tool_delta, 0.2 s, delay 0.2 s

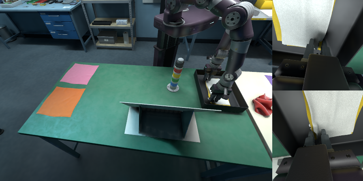R 489 674 483, 0 100 -1, 99 -1 -14, 23. L 521 675 682, 1 100 0, -99 1 14, 23. Base. Camera 1503, -3 76 65, 100 4 0

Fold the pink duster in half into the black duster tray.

R501490499500500500505 L501510498500500500505 B500500500
